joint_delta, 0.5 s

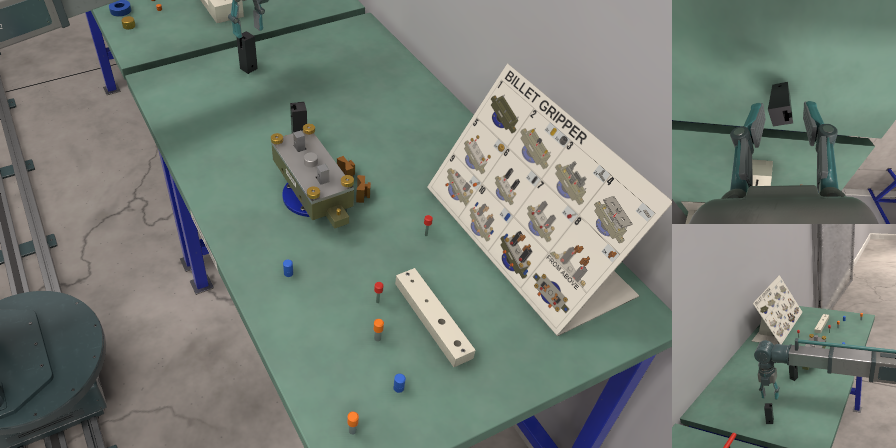R joints -7 93 135 135 0 -93 89, 771 93 135, -1 -1 -100, -99 -14 1, 45. Torso joints 678. Base. Camera 273 -1321 1027, 32 61 -73, 89 -46 0

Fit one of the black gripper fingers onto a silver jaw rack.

R479494502502504509444500 B500500500
